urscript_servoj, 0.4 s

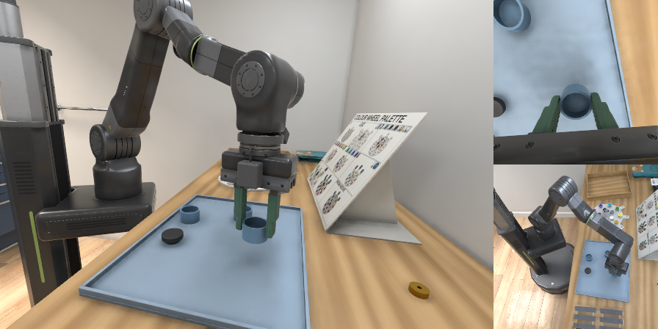R joints 54 47 63 0 69 -101, 359 -530 68, 0 0 -100, 73 -69 0, 43. Torso joints 355. Camera 227 -847 249, 32 92 -22, 95 -32 5
servoj([0.9475, 0.8229, 1.1009, -0.0020, 1.2119, -1.7615])
rq_move(156)
set_torso([0.355])

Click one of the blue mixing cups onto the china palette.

servoj([0.7842, 0.7400, 1.2428, -0.0014, 1.1553, -1.5985])
rq_move(179)
